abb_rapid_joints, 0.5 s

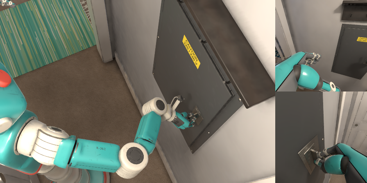R joints 22 72 -41 84 -163 75 -4, 309 -491 1292, 67 -43 -60, -63 -77 -15, 0, tips 11 29 81, 14 38 84, 3 39 83, -8 29 80, -18 31 72. L joints 77 56 -24 113 102 -82 72, 292 101 1603, -11 -80 -59, -99 12 3, 63, tips 10 8 81, 14 -69 82, 3 -70 83, -8 -70 80, -19 -69 68. Torso joints 763. Camera -50 -417 2363, 33 12 -94, 36 -93 1
T_ROB_R: MoveAbsJ [22.0,72.2,-40.8,83.7,-163.4,74.9,-4.2], vmax, fine, tool0;
T_ROB_R: g_MoveTo 0.0;
T_ROB_R: Set_thumb [11.0,29.2,81.3];
T_ROB_R: Set_index [14.4,37.9,84.0];
T_ROB_R: Set_middle [3.3,39.1,83.3];
T_ROB_R: Set_ring [-8.4,29.2,79.8];
T_ROB_R: Set_little [-17.6,30.9,72.0];
T_ROB_L: MoveAbsJ [76.8,55.9,-24.5,112.8,102.3,-82.0,72.2], vmax, fine, tool0;
T_ROB_L: g_MoveTo 63.4;
T_ROB_L: Set_thumb [9.9,7.6,81.3];
T_ROB_L: Set_index [13.9,-69.4,82.1];
T_ROB_L: Set_middle [2.6,-69.7,82.7];
T_ROB_L: Set_ring [-8.3,-70.2,80.2];
T_ROB_L: Set_little [-18.6,-68.6,67.6];
Set_torso [762.9];

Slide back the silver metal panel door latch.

T_ROB_R: MoveAbsJ [14.3,78.3,-40.9,102.6,-159.7,88.4,11.5], vmax, fine, tool0;
T_ROB_R: Set_thumb [18.1,63.6,45.0];
T_ROB_R: Set_index [11.4,6.4,60.1];
T_ROB_R: Set_middle [3.4,20.6,72.4];
T_ROB_L: MoveAbsJ [76.4,56.3,-24.1,112.7,102.7,-82.0,71.7], vmax, fine, tool0;
